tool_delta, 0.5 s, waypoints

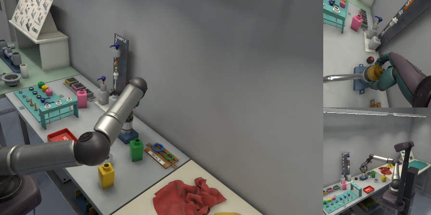R -68 712 989, 0 100 -2, -21 2 98, 57, tips 15 11 125, 24 83 126, 7 82 126, -10 40 62, -22 40 57. Base. Camera 857, 7 55 83, 99 -13 0

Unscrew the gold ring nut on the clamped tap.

R500501501499501633499t501499500i500498500m500499500r500500503l500500502 B499500500
